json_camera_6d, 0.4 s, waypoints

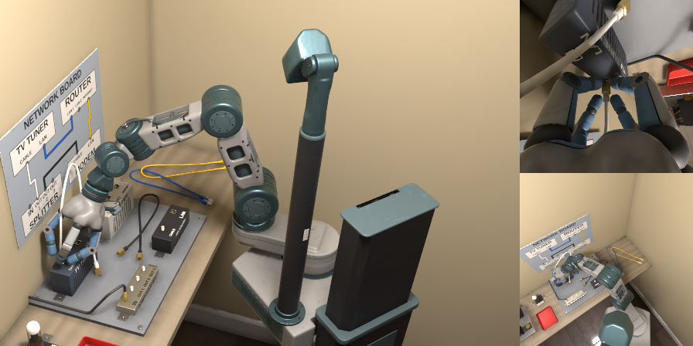R -473 194 1660, -48 86 15, 11 23 -97, 27, tips 0 -23 157, 23 0 158, 0 23 157, -23 0 157. Base. Camera 1312, 7 -79 -61
{"arm": {"position": [-0.473, 0.194, 1.660], "rotation": [0.870, 0.448, 0.207, 0.113, 0.229, -0.967], "gripper": 0.027, "thumb": [0.000, -0.023, 0.157], "index": [0.023, 0.000, 0.158], "middle": [0.000, 0.023, 0.157], "ring": [-0.023, 0.000, 0.157]}, "base": [0.000, 0.000, 0.000]}

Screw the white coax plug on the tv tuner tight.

{"arm": {"position": [-0.473, 0.194, 1.661], "rotation": [0.870, 0.450, 0.203, 0.107, 0.230, -0.967], "gripper": 0.020, "thumb": [0.000, -0.018, 0.157], "index": [0.017, 0.000, 0.158], "middle": [0.000, 0.019, 0.157], "ring": [-0.013, 0.000, 0.157]}, "base": [0.000, 0.000, 0.000]}
